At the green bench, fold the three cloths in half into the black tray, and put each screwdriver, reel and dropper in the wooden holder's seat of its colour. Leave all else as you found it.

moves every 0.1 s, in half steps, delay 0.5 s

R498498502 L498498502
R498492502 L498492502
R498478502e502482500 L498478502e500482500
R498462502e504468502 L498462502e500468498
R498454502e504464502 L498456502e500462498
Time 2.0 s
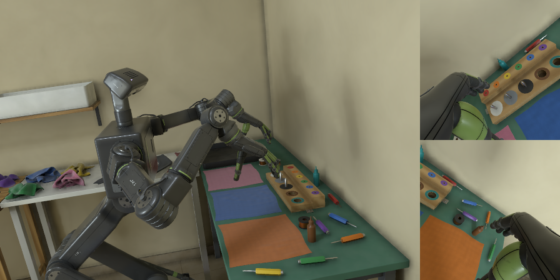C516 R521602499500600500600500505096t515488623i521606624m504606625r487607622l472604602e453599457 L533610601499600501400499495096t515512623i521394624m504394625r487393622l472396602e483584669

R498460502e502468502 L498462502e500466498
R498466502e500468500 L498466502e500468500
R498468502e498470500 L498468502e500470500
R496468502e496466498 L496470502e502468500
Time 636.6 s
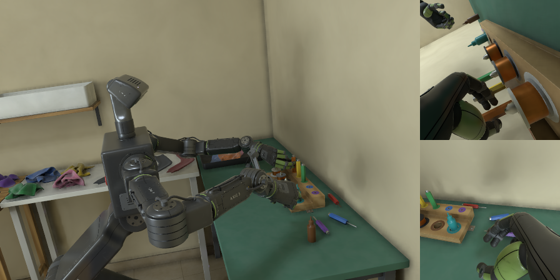C516 R542631512497577564600500505035t515522624i524572626m506571625r490540566l478539559e464594427 L571639609596526492509499600024t515473624i524434625m506434625r490457556l478458551e458626660

Lr500500502l500500501
Ll500500501
L492496502r500499501
L484492502r500499501l500499501
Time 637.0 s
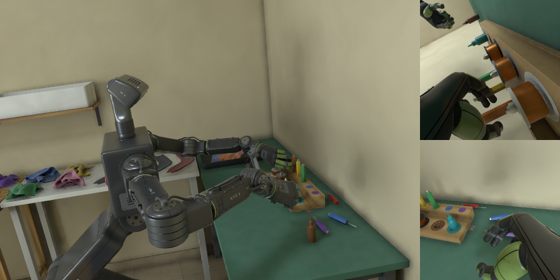C516 R542631512497577564600500505035t515522624i524572626m506571625r490540566l478539559e464594427 L571639609596526492509499600031t515476624i524430625m506430626r490461563l479462557e458626660

L474480502e484482524
L462468504e476470536
L456460504500500502500
L458454502498498504500
L466454498494494510500
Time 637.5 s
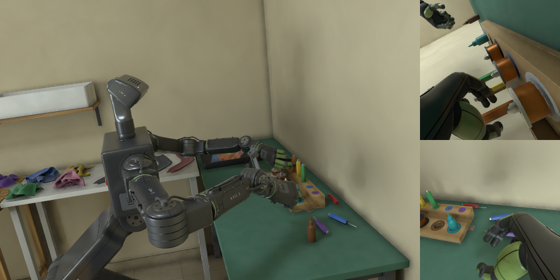C516 R542631512497577564600500505035t515522624i524572626m506571625r490540566l478539560e464594427 L570639609596526492509499600031t515476624i524430625m506430626r490460565l479461559e457626660

L476460496492492514500
L484466492490490518500
L488472490488486522500e508434508
L490472490486486524500e506432506
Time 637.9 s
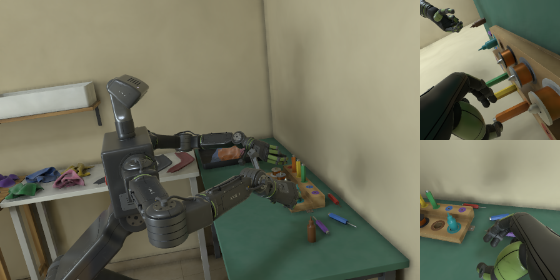C516 R542631512497577564600500505035t515522624i524572626m506571625r490540566l478539559e464594427 L562632610596527492508499600031t515476624i524430625m506430626r490460566l479461560e452620667

L490472490486486524500
L490474492486486524500
L490476490486486524500
L490476490486484524500
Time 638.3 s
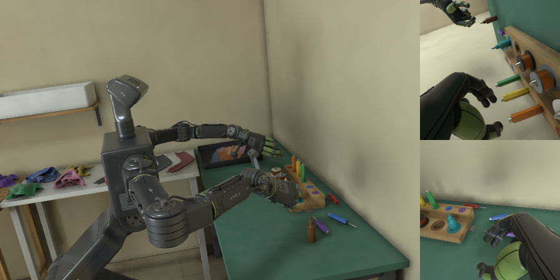C516 R542631512497577564600500505035t515522624i524572626m506571625r490540566l478539560e464594427 L558625608592538497501506600031t515476624i524430625m506430626r490460566l479461560e451608672

L490474490486484524500
L490476492488486522500
L492480494488490518500
L494484496492492514500
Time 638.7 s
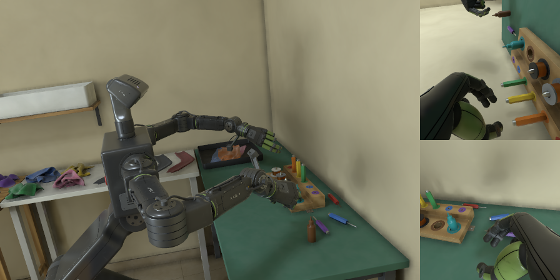C516 R542631512497577564600500505035t515522624i524572626m506571625r490540566l478539559e464594427 L556620607584554502488515598031t515476624i524430625m506430626r490460566l479461560e453596673

L496490498494494510500
L496492500
hold
L498498500500500500500
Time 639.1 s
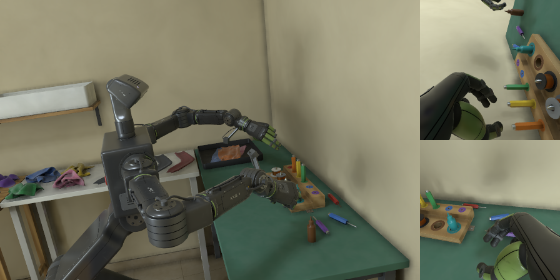C516 R542631512497577564600500505035t515522624i524572626m506571625r490540566l478539560e464594427 L554616604573568505475521594031t515476624i524430625m506430626r490460566l479461560e454590671

hold
L498498502
hold
B500500498
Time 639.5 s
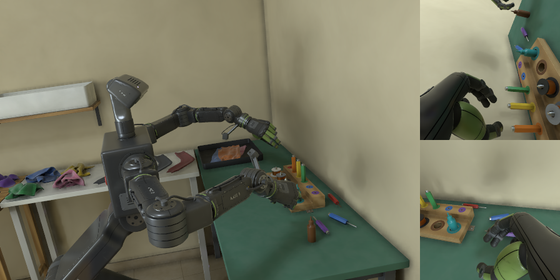C516 R542631512497577564600500505035t515522624i524572626m506571625r490540566l478539560e464594427 L553614604569572504470523593031t515476624i524430625m506430626r490460566l479461560e455588670

B500498489
B501495473
B501492457
B501490445
B501488437
B502488433
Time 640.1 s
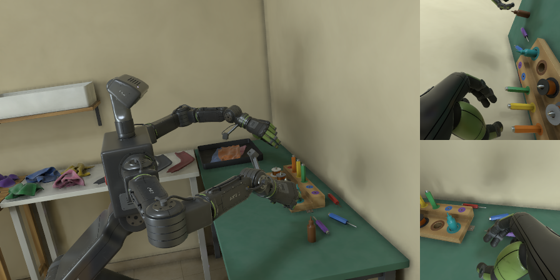C516 R541631511497577564600500504035t515522624i524572626m506571625r490540566l478539560e463594427 L553614603569573504470523593031t515476624i524430625m506430626r490460566l479461560e456588670

B502488434
L498498502 B501489439
B501491449
B501493463
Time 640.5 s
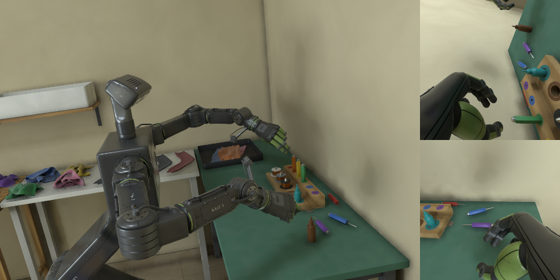C516 R536631490506577563600500490035t515522624i524572626m506571625r490540566l478539560e450594419 L560614579569573494484523596031t515477624i524430625m506430626r490460566l479461560e470588661

B500496478
hold
hold
hold
